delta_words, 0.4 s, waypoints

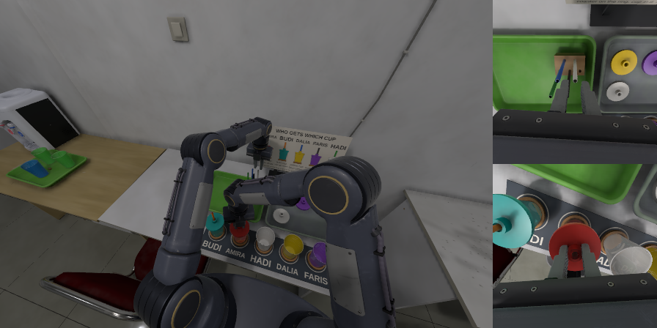R -28 651 309, 0 100 0, 99 0 16, 20. L 60 581 580, 0 100 0, 94 0 -35, 18. Base. Camera 788, 0 70 72, 100 0 0

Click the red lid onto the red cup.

R left 1 up 2 away 1 close 8 L down 4 B500500500
